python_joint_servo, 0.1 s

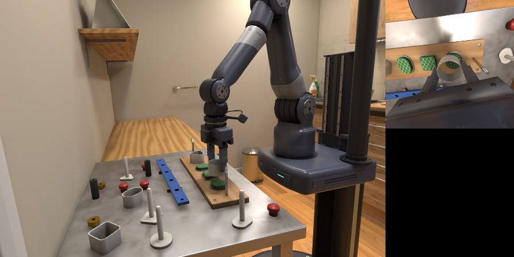R joints -13 26 109 0 46 4, 398 80 85, 0 -1 -100, -18 98 -1, 56. Torso joints 529. Base. Camera 644 725 342, -26 -95 -20, -96 27 -6
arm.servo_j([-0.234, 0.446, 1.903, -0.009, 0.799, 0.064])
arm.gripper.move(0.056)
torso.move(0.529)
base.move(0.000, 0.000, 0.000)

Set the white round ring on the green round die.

arm.servo_j([-0.261, 0.471, 1.897, -0.001, 0.774, 0.063])
arm.gripper.move(0.046)
